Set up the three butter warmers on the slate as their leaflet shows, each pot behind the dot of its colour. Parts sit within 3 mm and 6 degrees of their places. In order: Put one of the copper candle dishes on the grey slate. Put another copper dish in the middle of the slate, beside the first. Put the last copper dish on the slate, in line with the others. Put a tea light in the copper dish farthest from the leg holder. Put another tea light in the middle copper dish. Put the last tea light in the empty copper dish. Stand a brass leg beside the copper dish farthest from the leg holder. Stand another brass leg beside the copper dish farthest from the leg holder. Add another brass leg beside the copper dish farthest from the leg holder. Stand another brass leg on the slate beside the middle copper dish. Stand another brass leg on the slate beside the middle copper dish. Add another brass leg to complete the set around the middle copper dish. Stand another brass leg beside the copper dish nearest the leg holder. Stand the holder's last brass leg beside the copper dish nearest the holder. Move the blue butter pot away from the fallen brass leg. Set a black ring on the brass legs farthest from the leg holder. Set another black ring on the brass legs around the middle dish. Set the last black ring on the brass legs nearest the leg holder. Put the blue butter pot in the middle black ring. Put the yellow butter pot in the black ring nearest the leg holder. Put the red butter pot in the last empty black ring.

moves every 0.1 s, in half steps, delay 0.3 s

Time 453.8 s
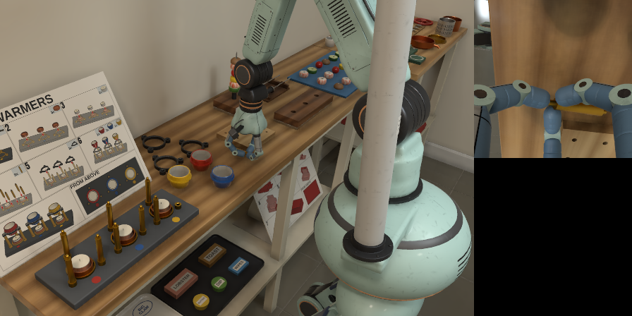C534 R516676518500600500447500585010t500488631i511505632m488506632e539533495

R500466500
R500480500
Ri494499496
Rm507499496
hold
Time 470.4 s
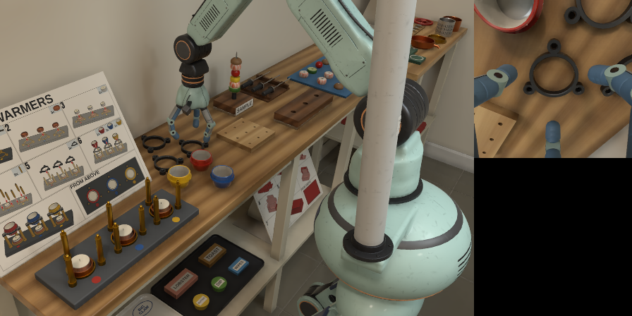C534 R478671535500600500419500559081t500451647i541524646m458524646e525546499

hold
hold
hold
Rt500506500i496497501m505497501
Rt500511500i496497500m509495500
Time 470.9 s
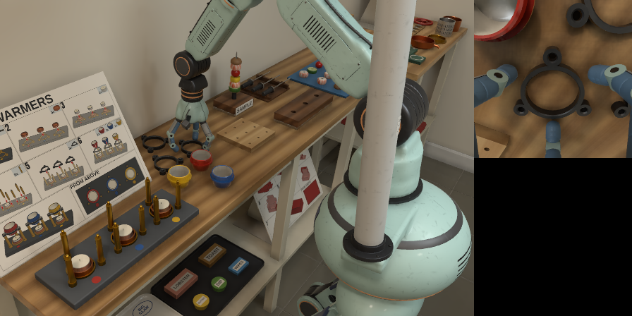C534 R477680535500600500419500559081t500451647i542524646m458524646e522552502

Rt500505500i496498500m504497500
Rt500505500i495498500m504497500
Ri496498500m503498500
Rt500501500i499500500m501499500
Rt500505499i495497499m506496499
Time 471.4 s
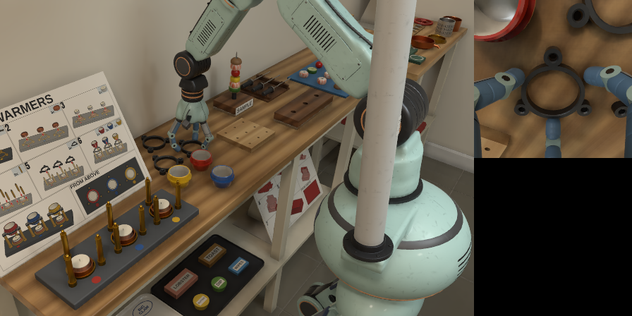C534 R478680535500600500419500559068t500459647i538522647m464521646e522552501

Rt500509497i489494497m512493497
R500496500t500512497i485491496m515491496
R498474499i487492497
R498448496t500509498i488493497m512493497
R494422485i490494497m511494497
R490408468t500508499i491495498m510494498
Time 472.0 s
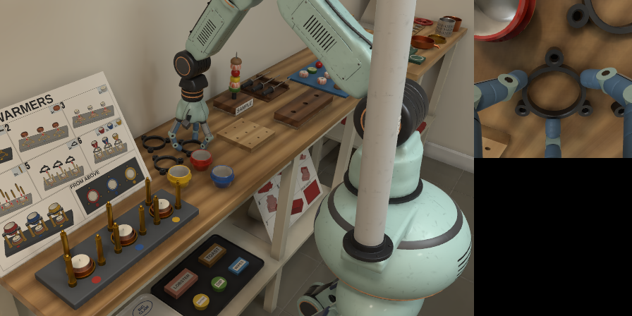C534 R478680535500600500419500559061t500463646i534520646m466520646e522552501

R482414446t500507499
R474430427m509495498
R467454414t500506498i493496498m508495498
R465472404i494496499m507496499
R466484400t500505499i494497499
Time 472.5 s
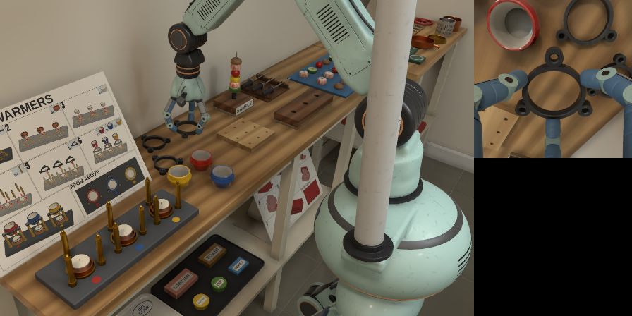C534 R474659526500600500419500559061t500462647i534520646m466520646e528540493

R464490398t500506499i493496499
R464492398t500507499i491495498m509494498
R464494398
R464494401i492496498m509495498
R464494398t500506498i493496498m508496498
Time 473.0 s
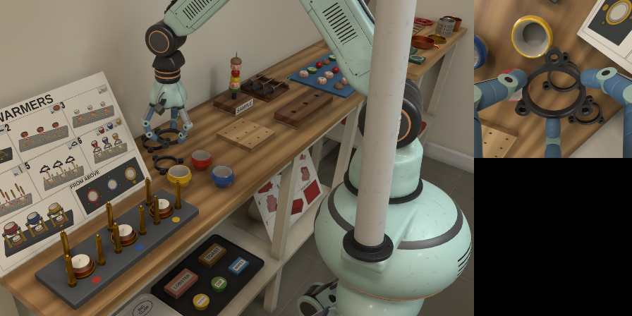C534 R464652500500600500419500559062t500462646i534520646m466520647e528535480

R464494398t500505499i494497499m507496499
R463494400t500504499i495497499m506496499
R464494398t500505499i494496499m507496498
R464492398
R466494400
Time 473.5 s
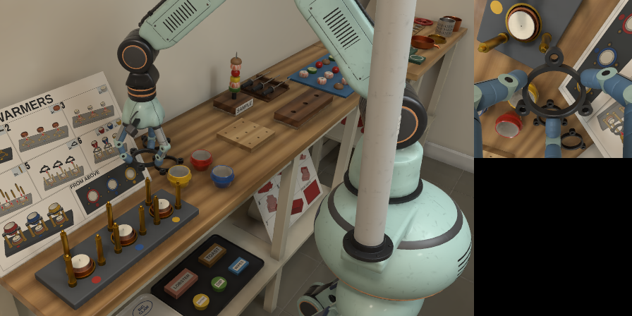C534 R454651473500600500420500559062t500462646i534520646m466520647e523536469

R466494400i493496499
R464494398t500506499m507495499
R464492398i492496498m507495498
R464494398
R464496398i493497498
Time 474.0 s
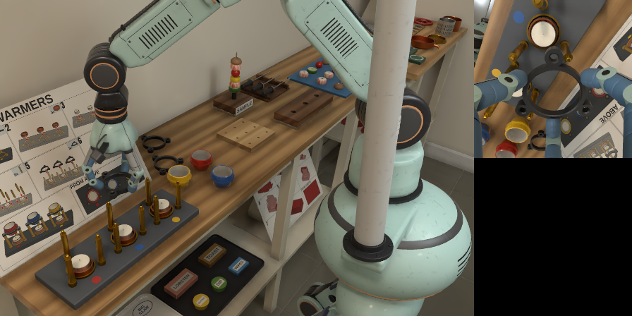C534 R444649445500600500420500559062t500462646i535520646m466520646e517540457

R466504403500498500500
R470514414
R480532442
R490544474
R497530495
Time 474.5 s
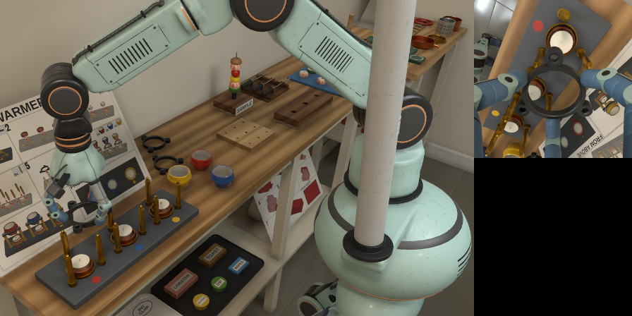C534 R433648418501600501419500559062t500462647i534520646m466520646e510550443

hold
hold
hold
R496506502
R493512502
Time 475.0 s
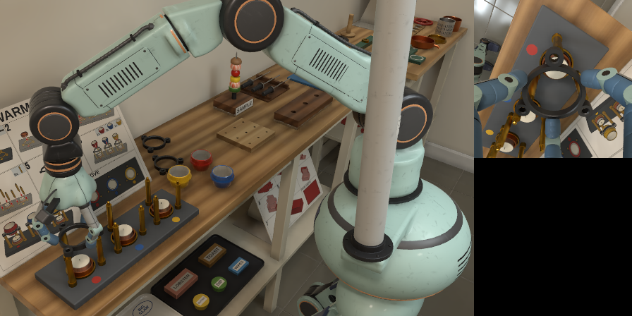C534 R431655413500600500419500559062t500462647i534520646m466520646e506557438

R494516501
R498518499
R500512500
hold
hold
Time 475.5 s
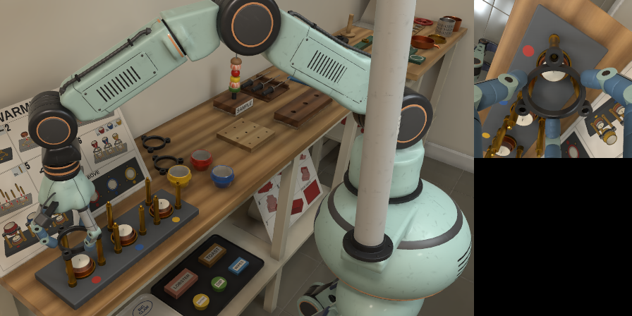C534 R430658413500600500419500559062t500462647i534520646m466520646e505558438

Rt500504499i495497499m506497499
Rt500501500i498499500m502499500
Rt500499500i501501500m499501500
Rt500497500i503502500m497502500
Rt500495500i504503500m496502500
Rt500490500i508504500m493504500
Rt500492500i505503500m495503500
hold
R500496500t500499500
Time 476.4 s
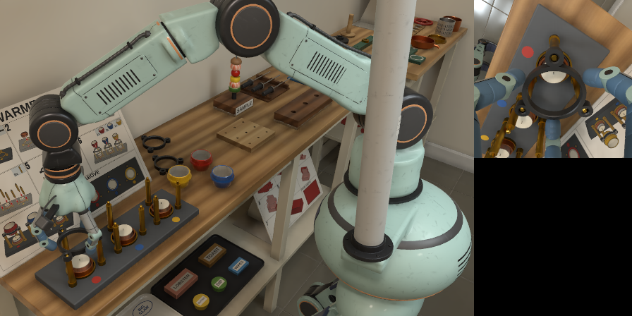C534 R430659413500600500419500559068t500459647i537522646m463521646e504559438

R502476504
R506458515
R515456545
R523466576
R530480594
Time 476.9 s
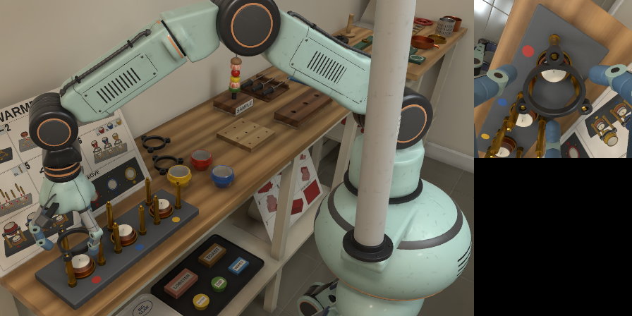C534 R430657413500600500419500559081t500451647i542525646m459524646e505558438

R533490599
R533494602500502500500
R532494601
R532494601
R532494601
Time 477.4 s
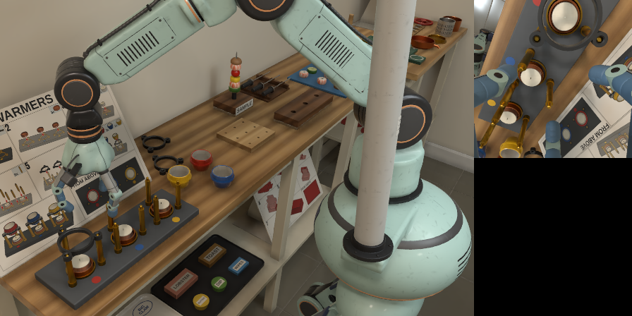C534 R437649433500600500419500559081t500451647i542525646m459524646e512546449

R533494599
R532494601
R530494602
R530494602
R526494601
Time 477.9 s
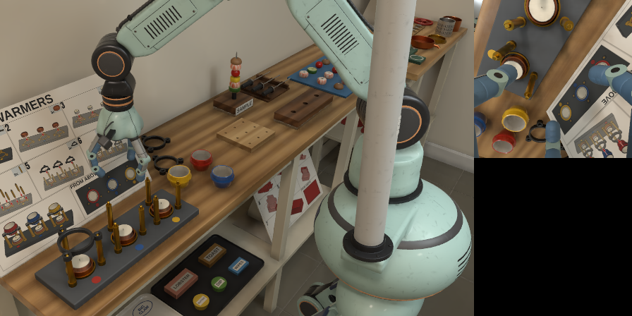C534 R447648460499600499419500559081t500451647i542525646m459524646e520538462

R520494602
R516494604
R512496605
R509496606
R505496605
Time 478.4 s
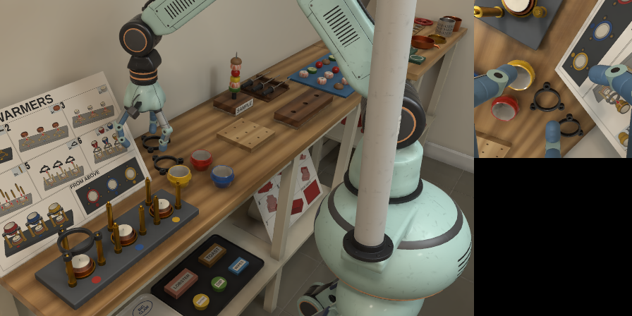C534 R455646488500600499419500559081t500451647i542525646m459524646e525535474

R502500602
R496506600
R491522591
R487538577
R485552557
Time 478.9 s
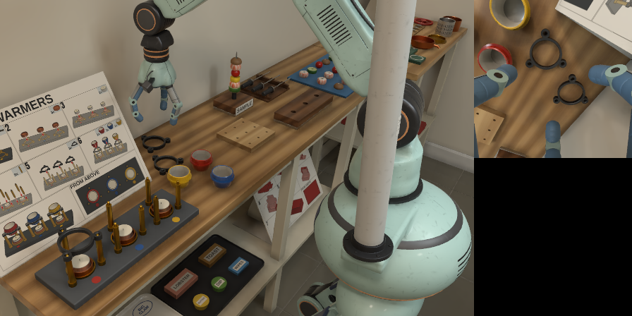C534 R457645517500600499419500559081t500451647i542525646m459524646e525539485

R482562542
R481566526
R482564516
R483558512
R488550508
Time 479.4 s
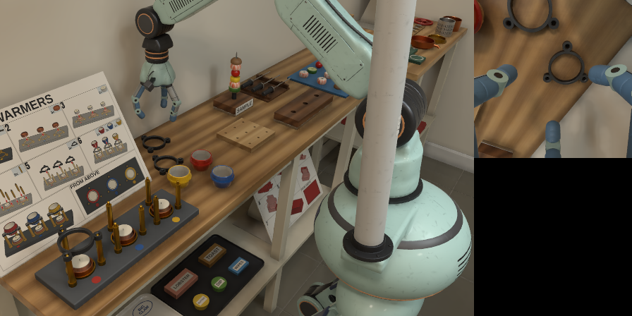C534 R454656536501600500419501559081t500451647i542525646m459524646e518551496

R495530503
hold
R500500500
hold
R499502502
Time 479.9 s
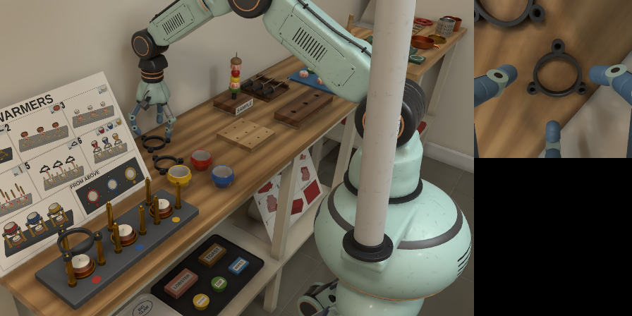C534 R451670539501600500419500559081t500451647i542525646m459524646e513562500

R494520501
R490540502
R493550502
R497544500
R500526500
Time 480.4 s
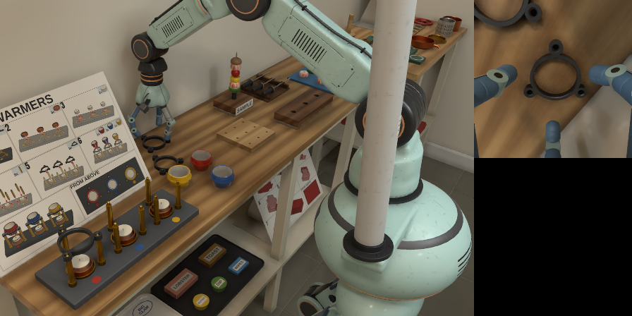C534 R450673539500600500419500559081t500451647i542525646m459524646e512563500

R500508500
hold
hold
Rt500511500i491494501m504498501
hold
Rt500505500i496497500m504497500
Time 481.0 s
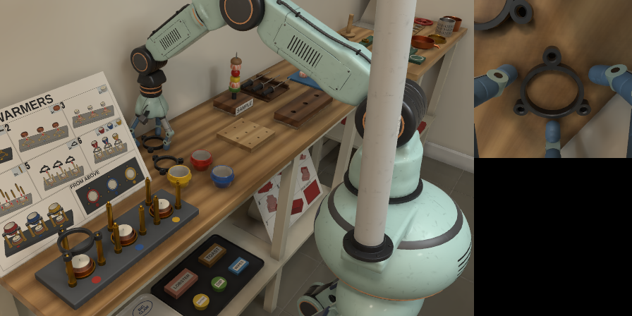C534 R449680539500600500419500559081t500451647i542525646m459524646e510569502

Rt500503500i497498500m504497500
Rm504497500
Rt500501500i499499500m501500500
Rt500505499i494496499m506497499
Rt500510497i488493496m511494497
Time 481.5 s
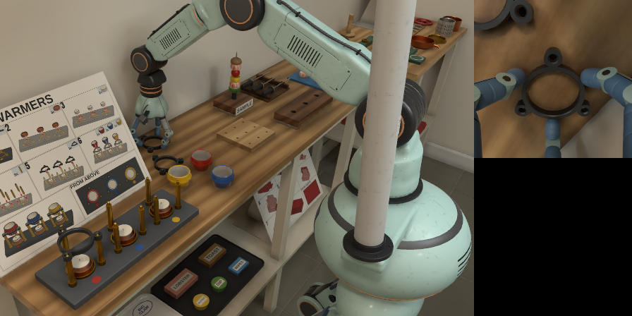C534 R449680539500600500419500559066t500460647i535520647m463521647e510569502

R504488498t500511497i487492496m513493497
R511464493t500508498i489494497m510494498
R516436487t500506499i491495498m508495498
R523416478i493495498m507496498
R527412463t500505499m506497499
R530418444i494496499
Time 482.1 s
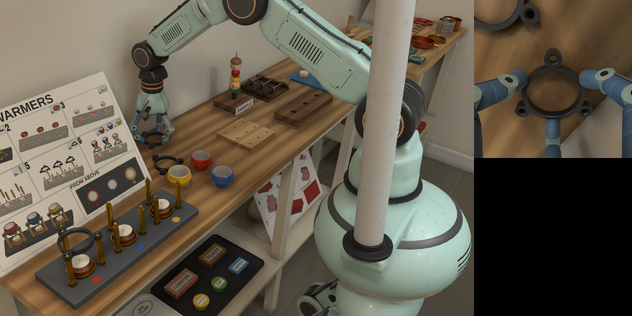C534 R451675538500600500419500559061t500463646i533519646m465520646e511566501

R528436425t500505499
R525458409
R518476399
R513488395
R507490393
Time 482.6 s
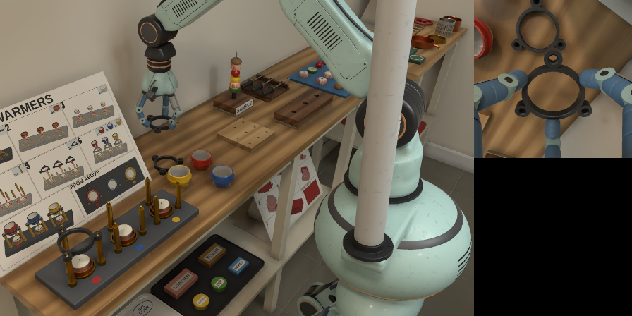C534 R458655524499600501420499559062t500462647i533519647m465520646e521546491

R502490393
R498490395
R491490394
R485490395m505497499
R481490397
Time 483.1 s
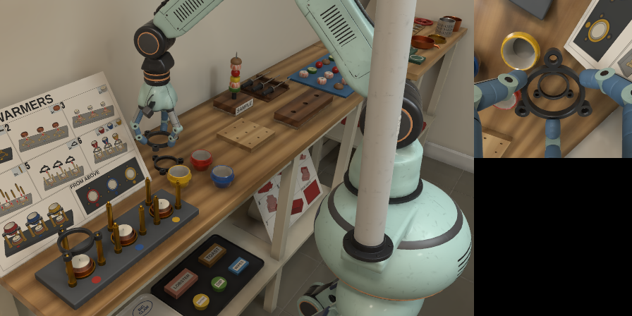C534 R459652495500600501419499559062t500462647i533519647m465520646e525536478

R478490397
R478490397
R478490397
R478490397
R478496400
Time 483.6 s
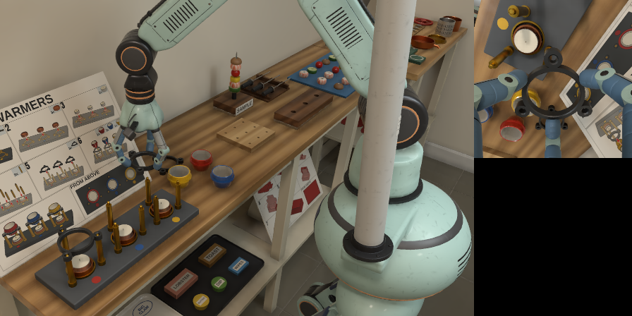C534 R454649467500600501419500559062t500462647i533519647m465520646e524534466

R480504404
R485522426
R491540457
R497538485
R500520497
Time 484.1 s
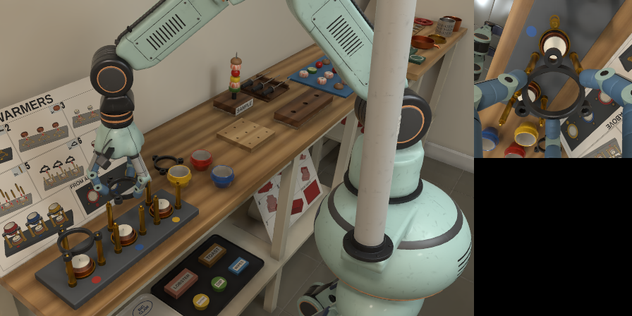C534 R448648440500600500419500559062t500462647i533519647m465520646e520538454

hold
hold
hold
R500506500
R501514498500502500500
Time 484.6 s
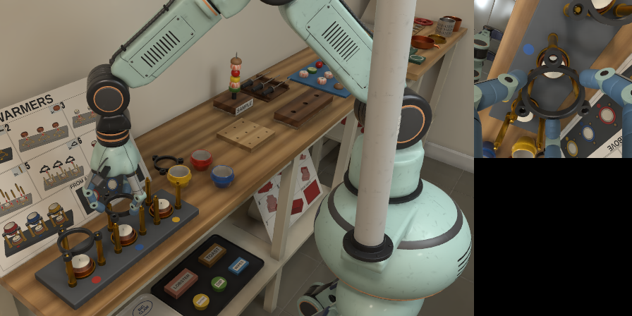C534 R447654436500600500419500559062t500462647i533519647m465520646e516541451

R501520498
R501520498
R500512500
hold
hold
R500502500t500503499i495497499m504497499
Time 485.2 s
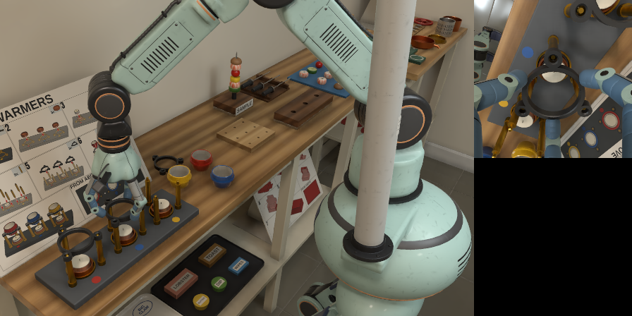C534 R447658436500600500420500560062t500462647i533519647m465520646e514543451

Rt500501500i498499500m501499500
Rt500499500i501501500m499501500
Rt500497500i503502500m497502500
Rt500495500i504502500m496503500
Rt500490500i508504500m492504500
Rt500492500m496502500
Ri504503500m498501500
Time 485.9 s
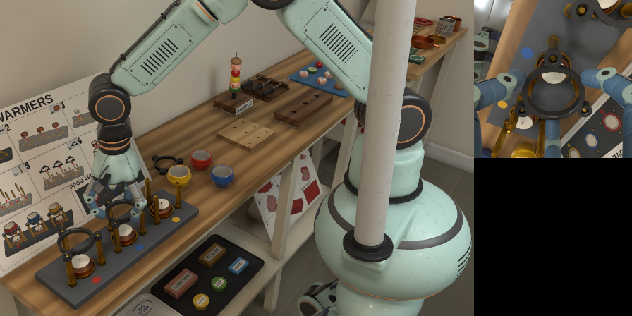C534 R447659436500600500420500560066t500460647i535520647m463521646e514543451

R500496500t500499500
R501476506
R503456518
R510462552
R513480585
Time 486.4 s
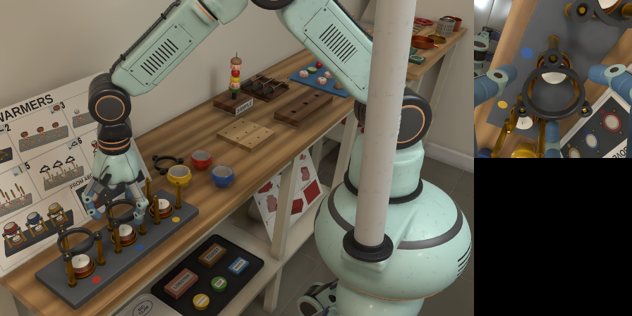C534 R447658436500600500420500560081t500451647i542524647m458524646e514543451

R516496604
R517504606
R518508608
R519510606
R517508606
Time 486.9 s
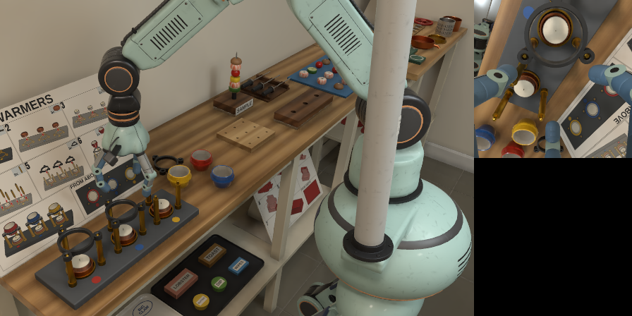C534 R450651452500600500420500560081t500451647i542525647m458524646e520537459

R517508606
R518508608
R518510608
R517512606
R517518599
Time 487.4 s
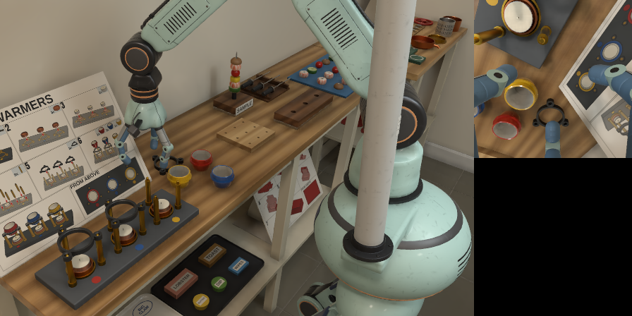C534 R456654481500600499420500560081t500451647i542525647m458524646e522537472

R514536584502498501500
R510554560
R505560535
R501554514501500498500
R500532503
